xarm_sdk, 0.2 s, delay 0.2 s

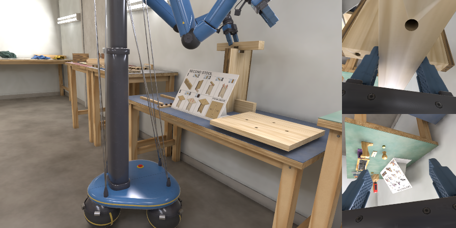R 395 -576 1220, 46 -49 -74, 71 70 -2, 94. L 647 -70 1144, 8 -43 -90, 98 19 0, 60. Base. Camera -505 -1345 1089, 47 85 -26, 88 -47 4
right.set_servo_cartesian([395.2, -575.9, 1220.0, -178.5, 42.0, 135.6])
right.set_gripper_position(850)
left.set_servo_cartesian([647.0, -70.4, 1143.7, 179.8, 25.7, 100.7])
left.set_gripper_position(540)
base.move(0.0, 0.0, 0.0)

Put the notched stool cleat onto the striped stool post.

right.set_servo_cartesian([394.4, -575.7, 1220.3, -178.5, 42.0, 135.6])
left.set_servo_cartesian([646.3, -72.4, 1129.6, 179.8, 26.3, 100.7])
left.set_gripper_position(425)
base.move(-0.1, 0.1, 0.0)
